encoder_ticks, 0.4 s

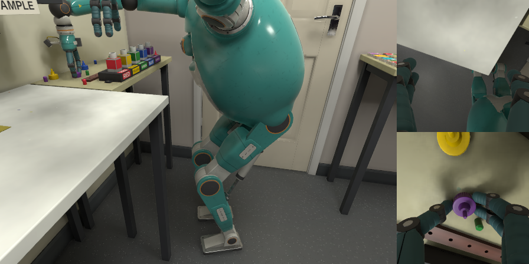R joints 116 50 -86 74 -82 82 -53, 614 -141 819, 0 -1 -100, 19 -98 1, 28, tips 0 -22 145, 12 21 147, -12 23 147. L joints 140 94 -79 129 -57 98 -22, 358 240 1015, 0 0 -100, 0 -100 0, 126, tips 0 75 145, 12 -74 147, -12 -74 147. Torso joints 365. Base. Camera 210 879 1056, -9 -88 -46, -100 10 1
3372,2618,1066,2887,1118,2980,1447,28,0,-22,145,12,21,147,-12,23,147,3644,3118,1147,3518,1397,3158,1795,126,0,75,145,12,-74,147,-12,-74,147,365,0,0,2048

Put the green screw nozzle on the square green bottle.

3383,2623,1072,2888,1124,2994,1446,11,0,-12,142,12,14,144,-12,16,144,3644,3117,1147,3518,1397,3158,1795,126,0,75,145,12,-74,147,-12,-74,147,365,0,0,2048
